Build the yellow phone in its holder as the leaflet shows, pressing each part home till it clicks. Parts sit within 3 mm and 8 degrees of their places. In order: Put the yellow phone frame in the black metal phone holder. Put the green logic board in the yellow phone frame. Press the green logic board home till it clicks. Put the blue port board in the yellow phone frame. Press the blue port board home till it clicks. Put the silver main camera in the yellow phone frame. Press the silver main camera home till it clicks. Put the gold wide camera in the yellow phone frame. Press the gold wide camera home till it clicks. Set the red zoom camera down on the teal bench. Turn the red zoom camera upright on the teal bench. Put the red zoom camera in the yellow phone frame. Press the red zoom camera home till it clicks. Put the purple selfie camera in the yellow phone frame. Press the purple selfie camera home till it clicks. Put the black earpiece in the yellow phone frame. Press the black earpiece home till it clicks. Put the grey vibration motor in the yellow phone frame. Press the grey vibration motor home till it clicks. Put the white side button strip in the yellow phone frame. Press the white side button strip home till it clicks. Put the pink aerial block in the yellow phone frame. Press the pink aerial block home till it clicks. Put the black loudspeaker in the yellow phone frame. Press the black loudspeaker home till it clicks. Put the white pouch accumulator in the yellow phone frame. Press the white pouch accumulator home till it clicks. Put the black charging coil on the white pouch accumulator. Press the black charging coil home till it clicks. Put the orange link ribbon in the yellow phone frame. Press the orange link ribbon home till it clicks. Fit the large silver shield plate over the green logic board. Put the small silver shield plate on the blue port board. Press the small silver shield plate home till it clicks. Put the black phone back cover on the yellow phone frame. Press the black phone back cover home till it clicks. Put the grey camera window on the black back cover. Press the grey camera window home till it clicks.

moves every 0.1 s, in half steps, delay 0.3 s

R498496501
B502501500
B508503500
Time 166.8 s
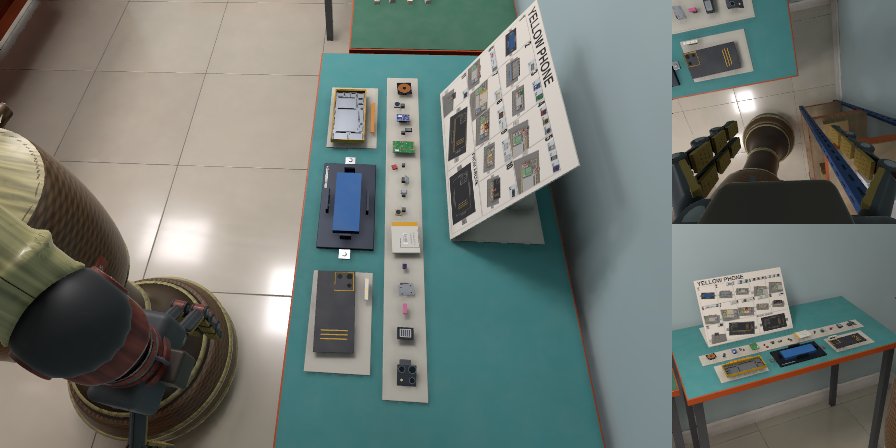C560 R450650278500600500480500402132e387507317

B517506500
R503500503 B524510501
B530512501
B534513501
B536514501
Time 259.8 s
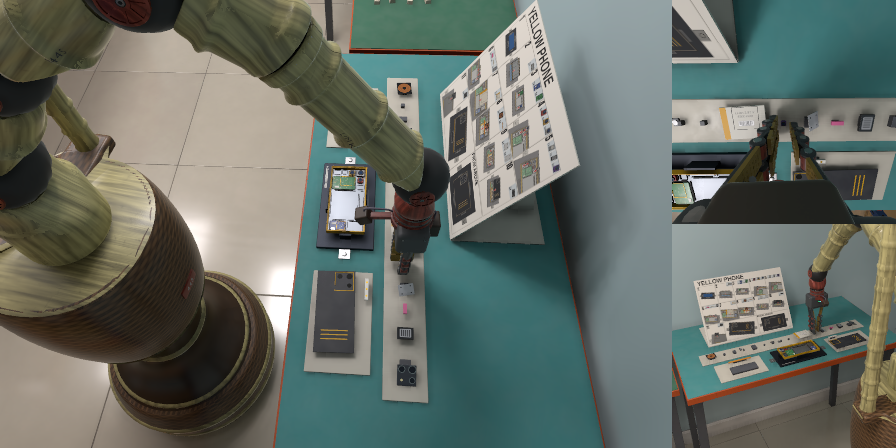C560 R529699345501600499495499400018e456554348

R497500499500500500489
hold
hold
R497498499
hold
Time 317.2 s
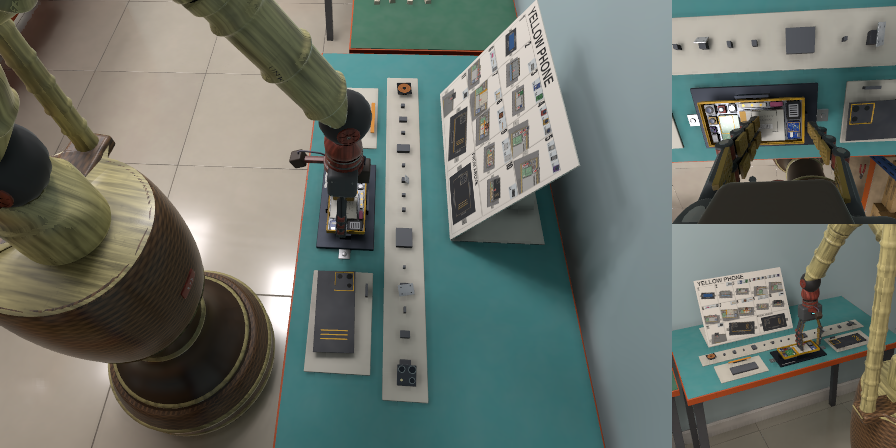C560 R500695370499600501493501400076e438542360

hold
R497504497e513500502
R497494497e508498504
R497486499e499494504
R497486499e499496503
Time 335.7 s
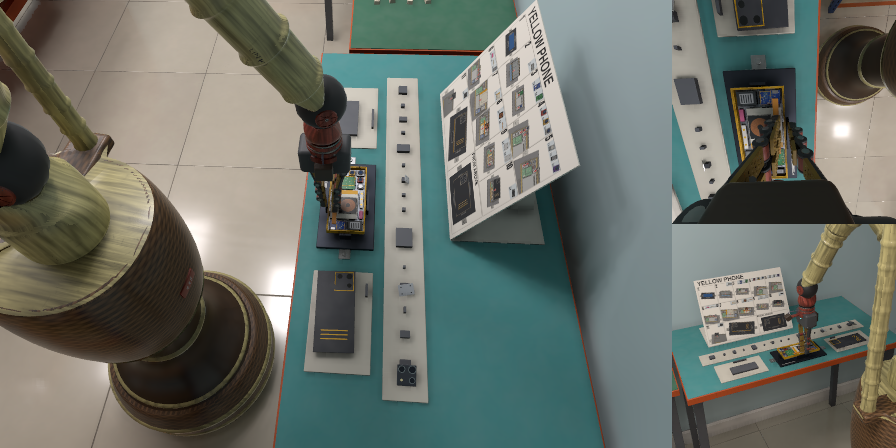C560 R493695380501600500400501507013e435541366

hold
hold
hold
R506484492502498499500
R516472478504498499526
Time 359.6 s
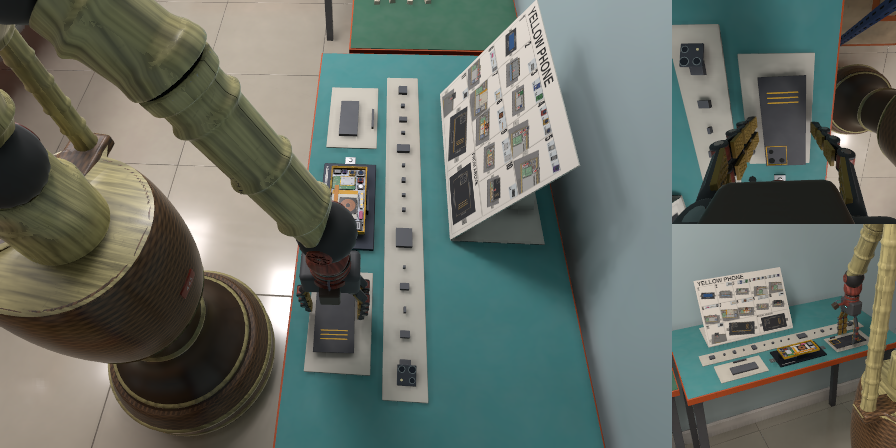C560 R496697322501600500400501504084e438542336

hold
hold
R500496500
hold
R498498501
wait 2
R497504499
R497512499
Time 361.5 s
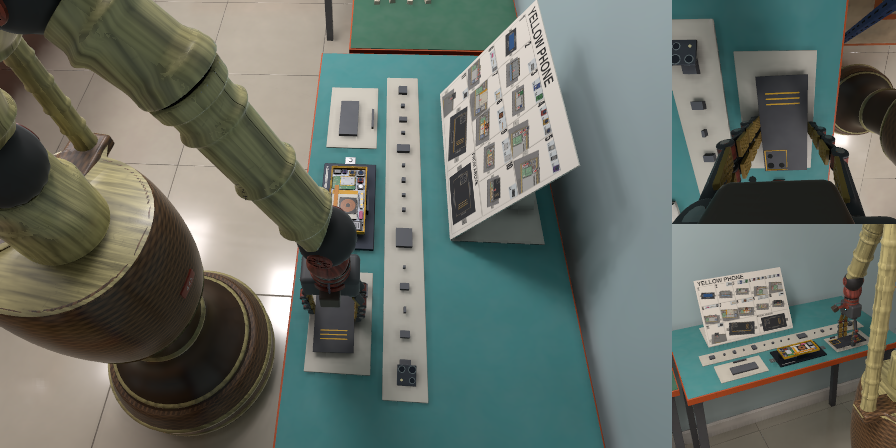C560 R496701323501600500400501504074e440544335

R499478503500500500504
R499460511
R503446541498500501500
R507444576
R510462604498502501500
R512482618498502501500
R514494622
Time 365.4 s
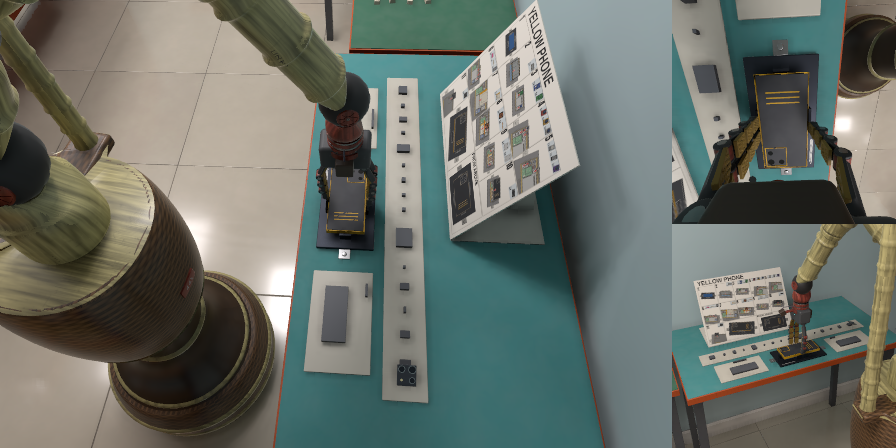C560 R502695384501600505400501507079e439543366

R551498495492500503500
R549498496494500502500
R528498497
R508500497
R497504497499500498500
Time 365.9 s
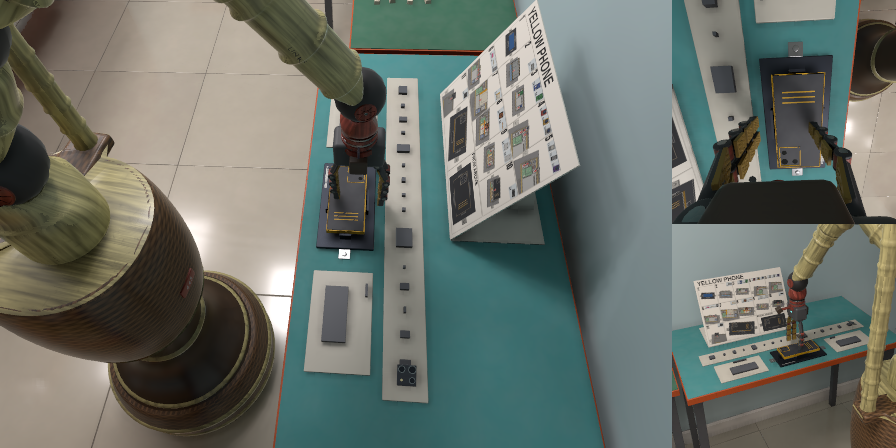C560 R510694383501600501400500507079e443546367

R497506499
R497506499
hold
R499494498
R497484499
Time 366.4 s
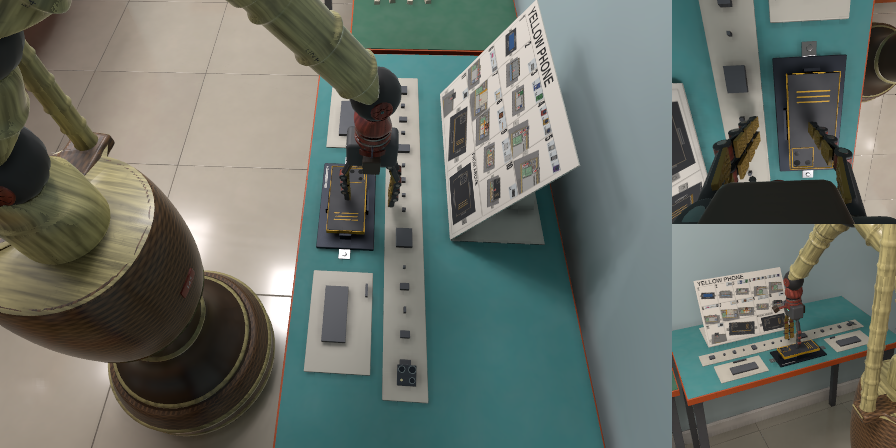C560 R514695383500600500400500507080e446548367

R497484499
hold
hold
hold
R499484485
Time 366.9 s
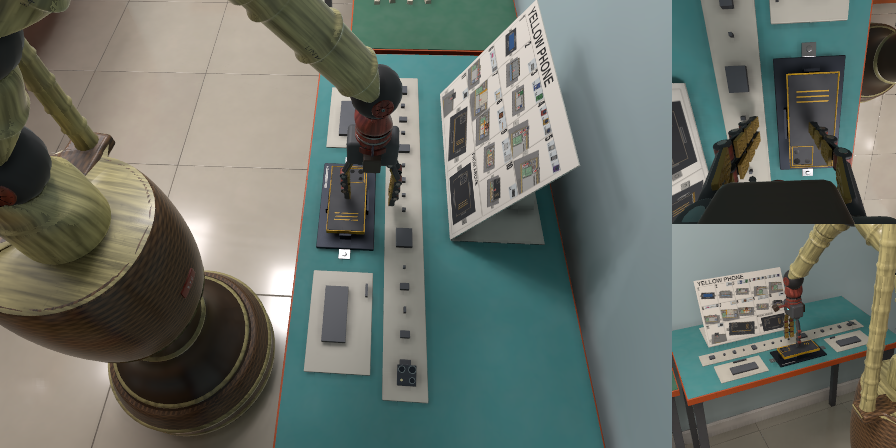C560 R514693383500600500400500507079e445547367

R503472465502500499464
R509472432506500498500
R511482401508500499500
R514490384511500501500
R516494379508500499500
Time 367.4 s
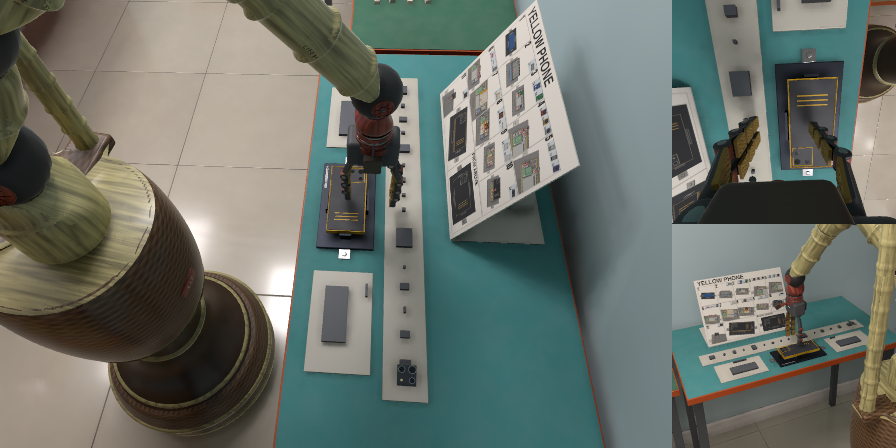C560 R515691380501600500400501507079e444545365

R514496379508500499500
R512496380508500499500
R514496379508500499500
R514496379506500500500
R516498379506500498500
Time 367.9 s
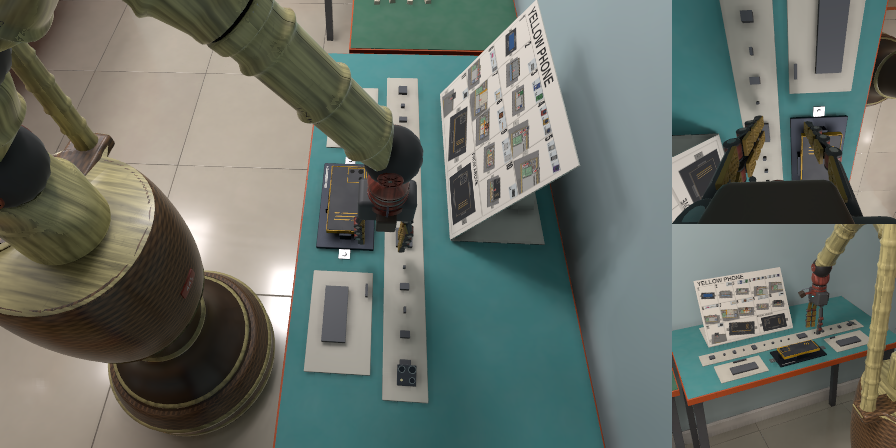C560 R519689350501600509400500507060e445545347

R516498379508500497500
R514498379508500499500
R514500384508500499500
R511506401506500500500
R509510421504500499500
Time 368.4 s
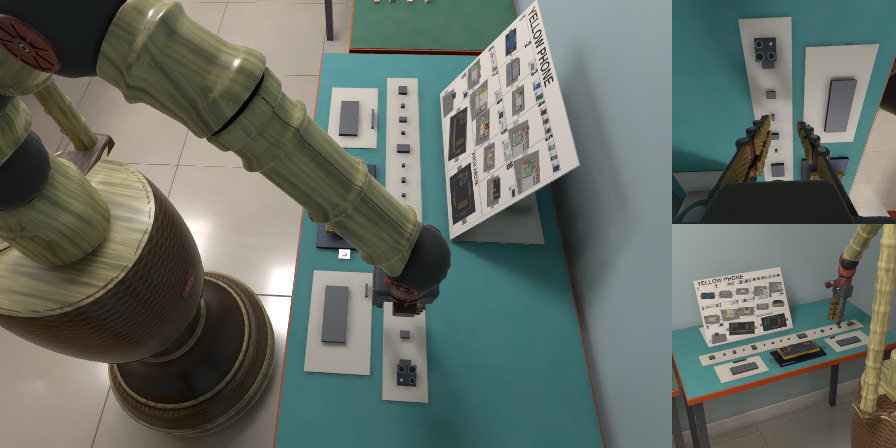C560 R524689314501598519400500507043e449552324

R504514450502502499500
R500516475
R499512492499500498500
R500506500
R501502502
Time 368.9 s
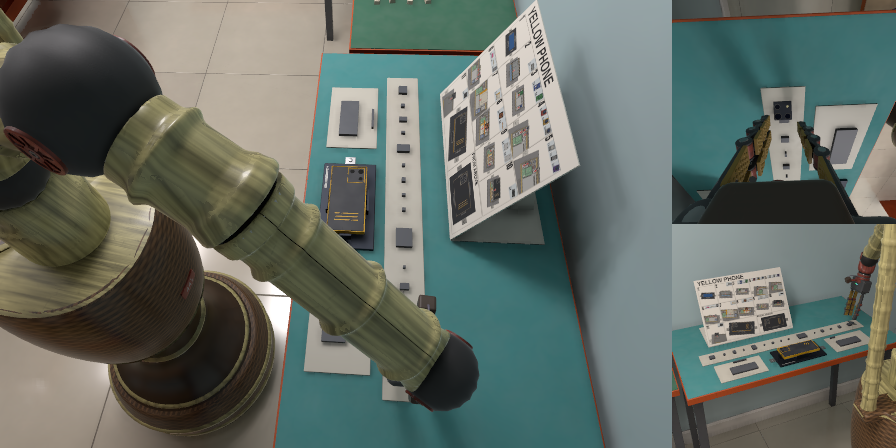C560 R527691293501597524400500507043e451560313

R499500503
R498500501
hold
hold
hold
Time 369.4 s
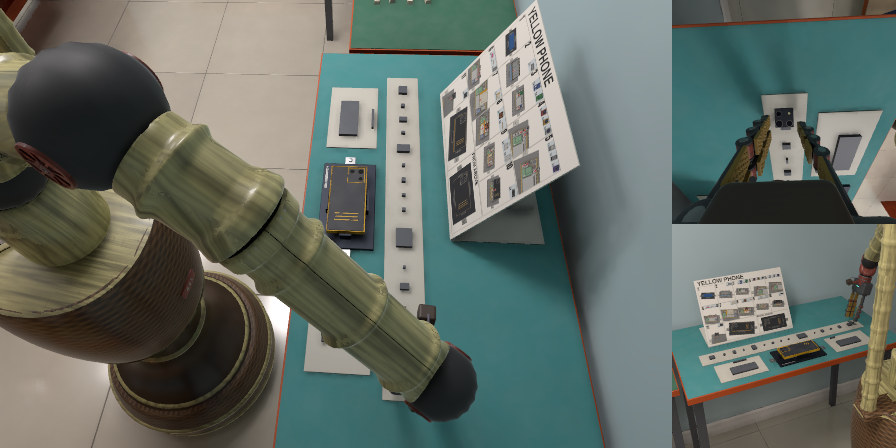C560 R527694292502597524400500507043e452562312

hold
hold
R497496503
hold
hold
R499498503
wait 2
R498502501502500499500
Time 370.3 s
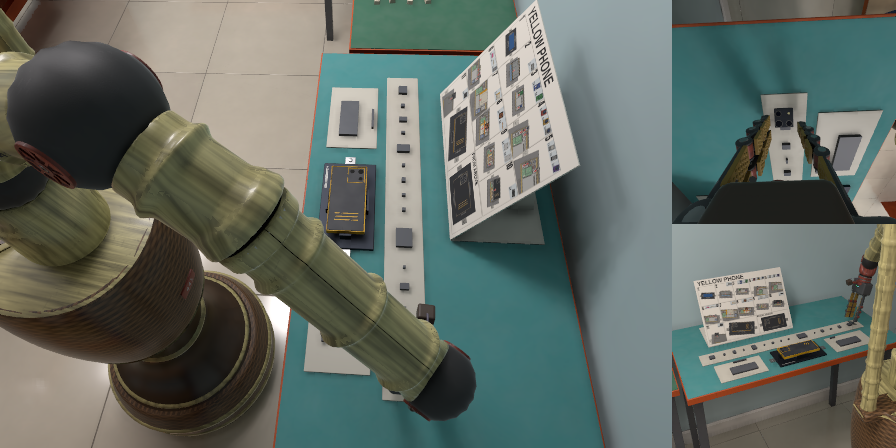C560 R527694292502597524400500507043e452562312

R498508501
R496512501504500499500
R498510501504500499500
R498508501504500499500
R499506503504500499500
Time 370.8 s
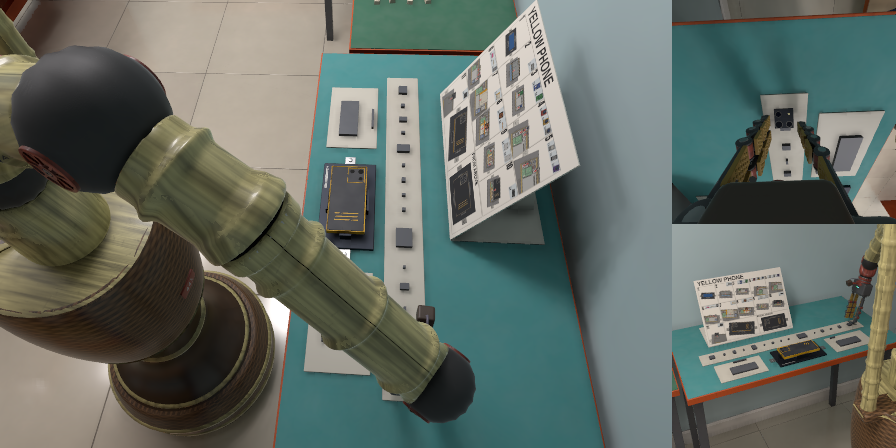C560 R527696292502597525400500507043e453563311

R497506503
R497504503502500499500
R499502503
R498500501
hold
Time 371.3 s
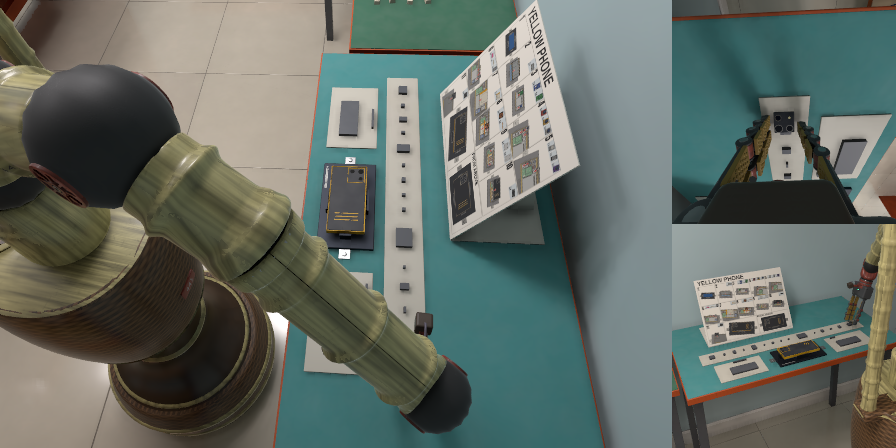C560 R527699292503596528400501507043e454565309

R498496501500500500485
hold
hold
hold
hold
hold
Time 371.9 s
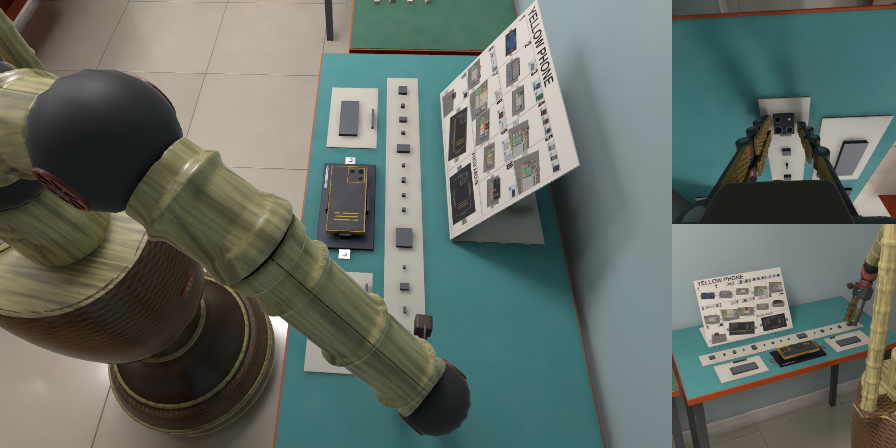C560 R527699292503596529400501507043e454566309

hold
hold
R499498503500500500493
hold
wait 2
R499498503500500500504
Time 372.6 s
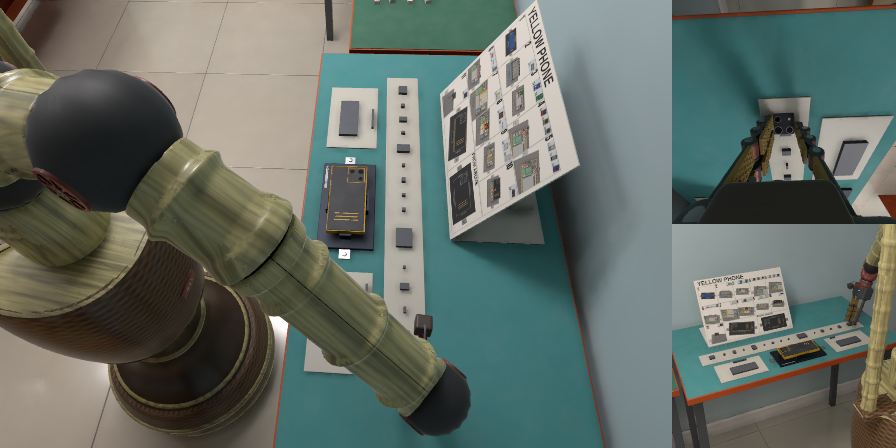C560 R527699292503596529400501507033e454566309

hold
hold
R497478503
R497460509
R491446537496500499500
R484448573494500500500
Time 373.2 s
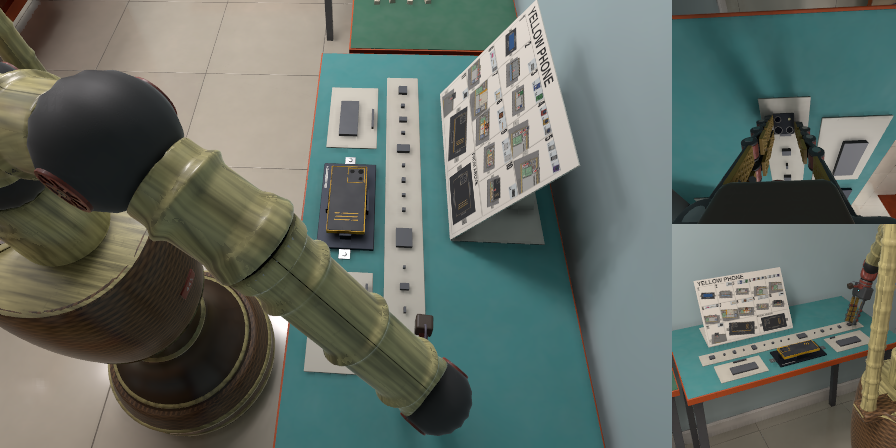C560 R527699292502596529400500507033e454565309

R483462599492500501500
R481482612490500501500
R478496617491500503500
R478498617492500503500
R478496615492500501500
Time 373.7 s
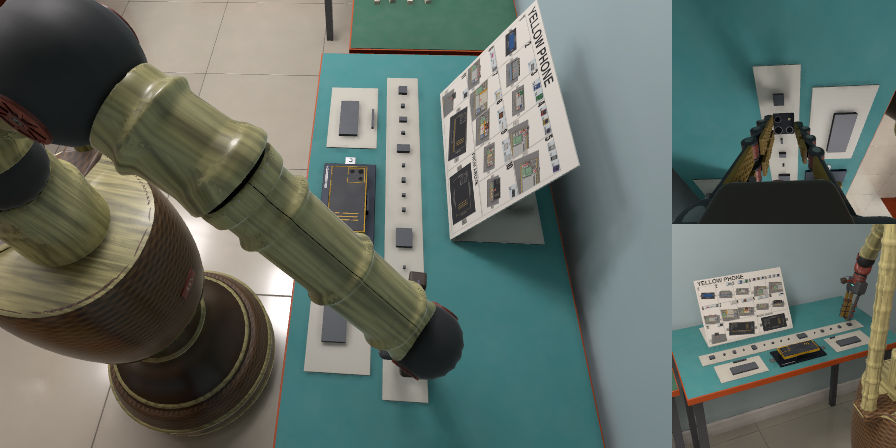C560 R525689306503597525400501507033e449554319

R478496615492500501500
R478496615492500501500
R478496615492500501500
R477498613492500501500
R477498613492500501500
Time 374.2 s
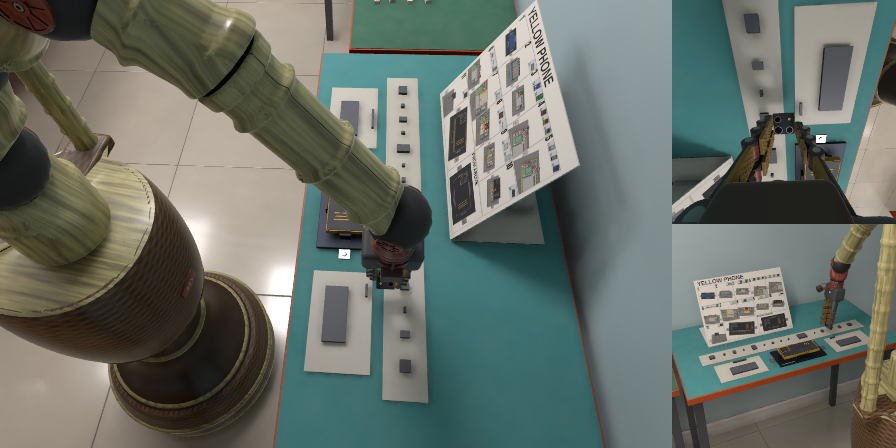C560 R518689341502599514400501507033e444545343

R477498613492500501500
R477496613492498501500
R476498611492498501500
R477498609494500502500
R481502593494500502500
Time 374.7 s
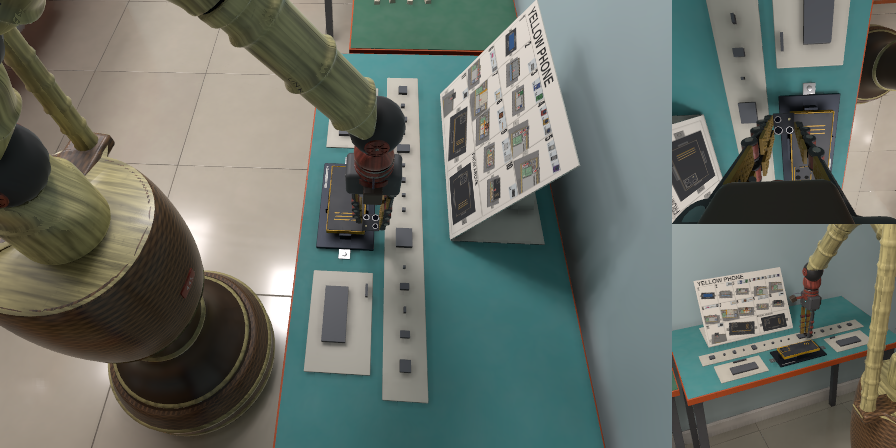C560 R513689372501600505400501507033e441543361

R484504573496500501500
R491506547498500501500
R493506530
R496506512500500500500
R496506501
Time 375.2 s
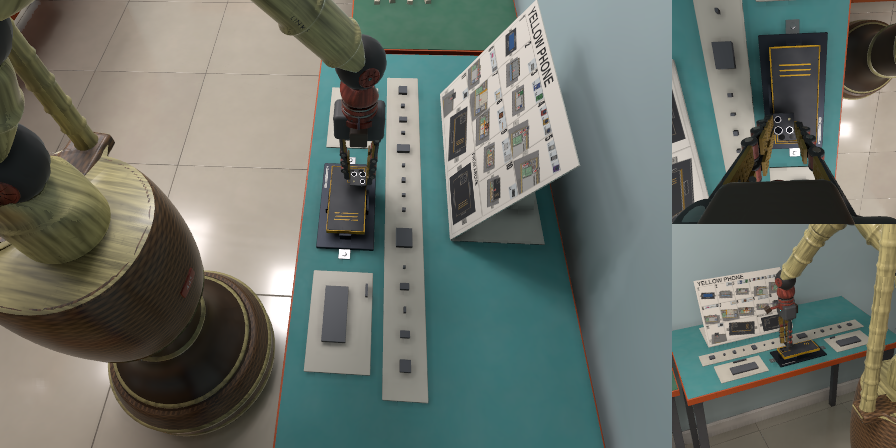C560 R508690396500600498400500507033e440544373

R497502499
R497500499
hold
R497500499
hold
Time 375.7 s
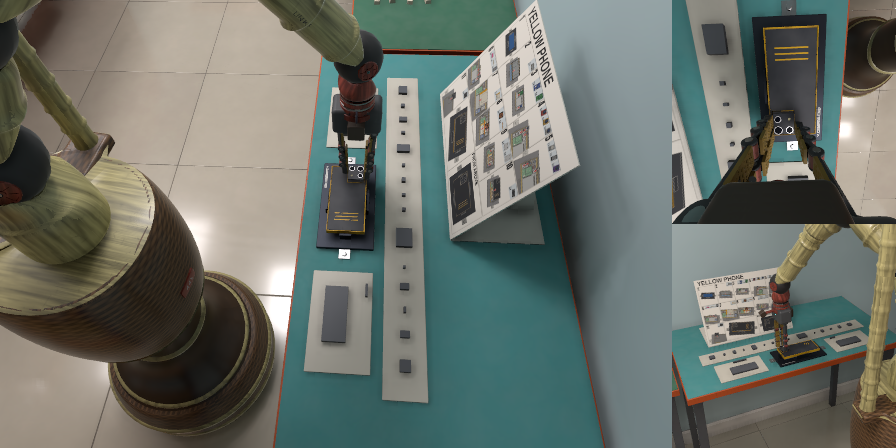C560 R507692400500600497400500507033e441546376

hold
hold
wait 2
R499496496
hold
hold
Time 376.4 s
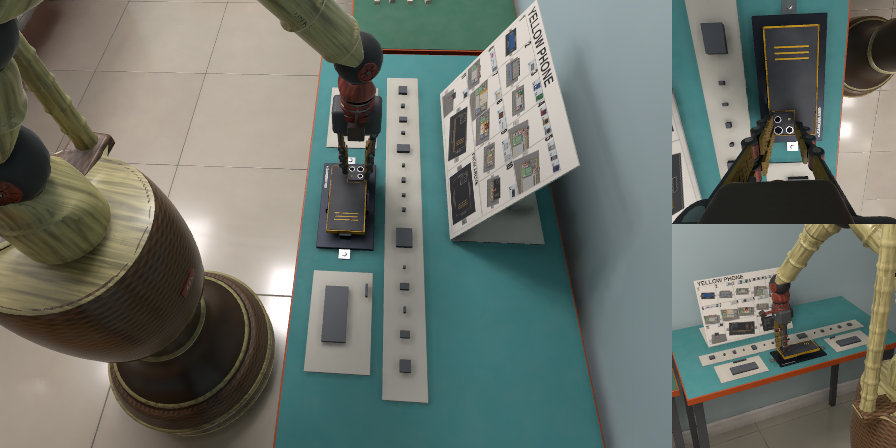C560 R507693400500600497400500507033e441546376

hold
R497498499502500499500
R499502498503500501500
hold
R499500498501500502514
R497498499500500500505
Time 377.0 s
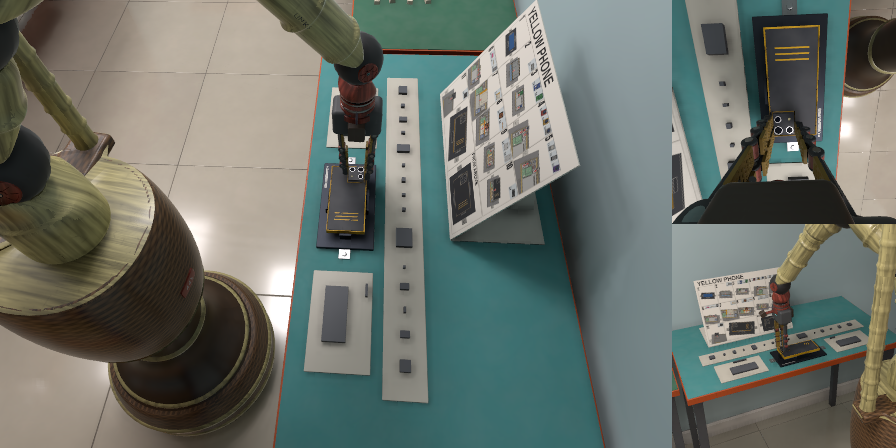C560 R507693399500600498400500507033e442547376

hold
hold
R499496498
R499492498
R501488497
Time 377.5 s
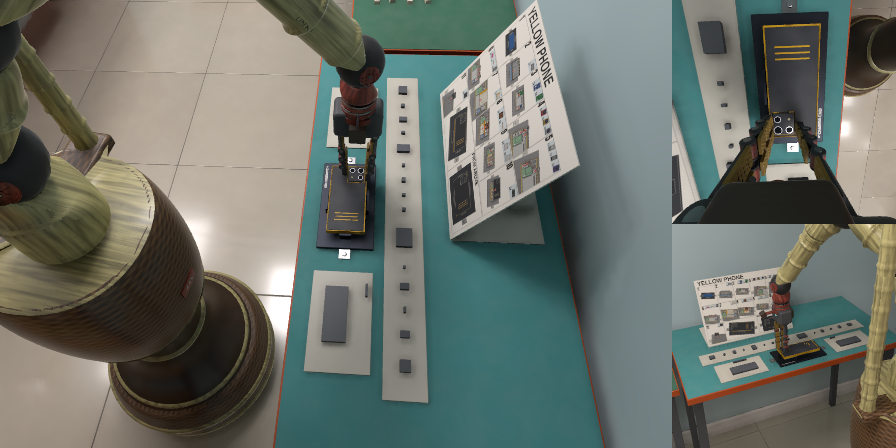C560 R507694399499600498400499506040e442547376

R520488489501500497500
R539492483503500497500
R532498487
R511502494
R497504499
